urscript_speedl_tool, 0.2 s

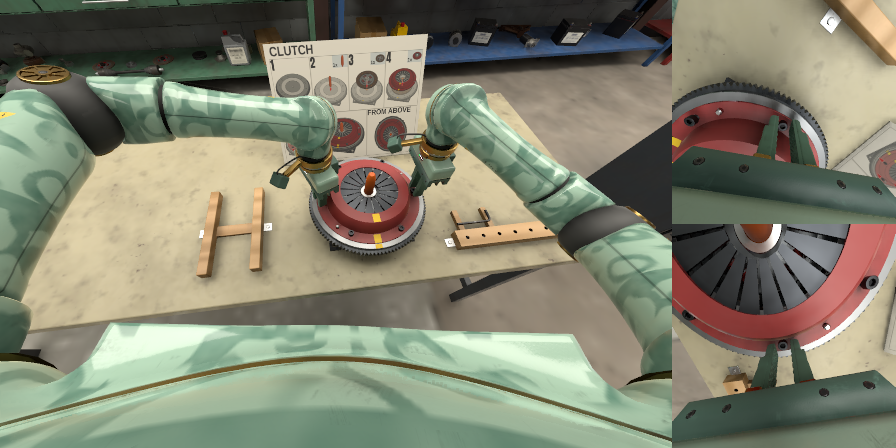R 202 446 355, 0 100 0, -18 0 98, 19. L -40 446 324, 1 100 1, -49 0 87, 17. Base. Camera 529, 0 87 49, 100 0 0

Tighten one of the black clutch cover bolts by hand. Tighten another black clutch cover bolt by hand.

speedl(in_tool([0.000, 0.000, 0.000, 0.00, 0.00, 0.00]), a=5) # right
rq_move(211) # right
speedl(in_tool([0.002, -0.002, 0.001, -0.02, 0.04, 0.05]), a=5) # left
rq_move(255) # left
set_base([0.000, 0.000, 0.00])
